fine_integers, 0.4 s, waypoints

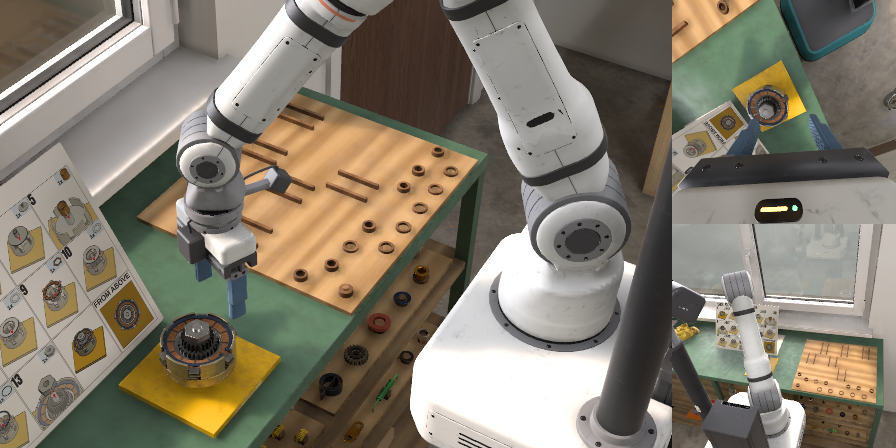R 427 212 194, 0 0 -100, -92 40 0, 70. Base. Camera -191 1011 1192, 37 -65 -66, -86 -51 2
42664,21238,19444,17257,-26233,38,7034,0,0,0

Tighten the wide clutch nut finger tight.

done
